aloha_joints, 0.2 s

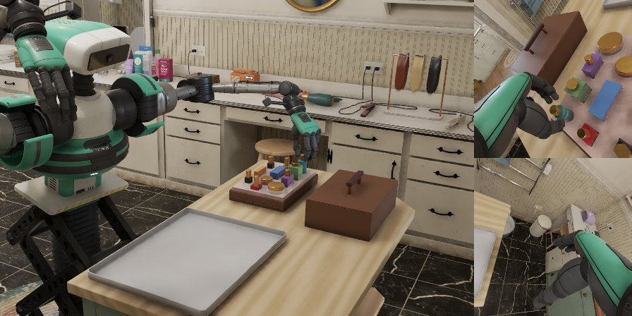R joints 135 62 -72 89 -98 111 -145, 464 -354 429, 0 0 -100, 98 -21 0, 96, tips 15 -12 123, 21 106 124, 4 106 125, -13 107 122, -28 104 102. L joints 99 99 -85 90 109 -62 -33, 451 546 106, 1 0 -100, -94 34 -1, 35, tips 15 -22 124, 23 -71 125, 6 -72 126, -10 -41 62, -22 -39 57. Torso joints 209. Base. Camera 1370 -953 691, -59 74 -32, 78 63 1
[1.732, 1.734, -1.482, 1.575, 1.907, -1.085, -0.574, 0.36, 0.015, -0.022, 0.124, 0.023, -0.071, 0.125, 0.006, -0.072, 0.126, -0.010, -0.041, 0.062, -0.022, -0.039, 0.057, 2.356, 1.079, -1.251, 1.562, -1.702, 1.933, -2.532, 1.00, 0.015, -0.012, 0.123, 0.021, 0.106, 0.124, 0.004, 0.106, 0.125, -0.013, 0.107, 0.122, -0.028, 0.104, 0.102, 0.209, 0.000, 0.000, 0.000]

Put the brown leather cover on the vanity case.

[1.751, 1.674, -1.405, 1.552, 1.840, -1.152, -0.458, 0.36, 0.015, -0.023, 0.124, 0.024, -0.072, 0.125, 0.006, -0.071, 0.126, -0.010, -0.041, 0.066, -0.021, -0.039, 0.060, 2.356, 1.079, -1.252, 1.560, -1.702, 1.932, -2.533, 1.00, 0.015, -0.012, 0.123, 0.021, 0.106, 0.124, 0.004, 0.106, 0.125, -0.013, 0.107, 0.122, -0.028, 0.104, 0.102, 0.209, 0.000, 0.000, 0.000]
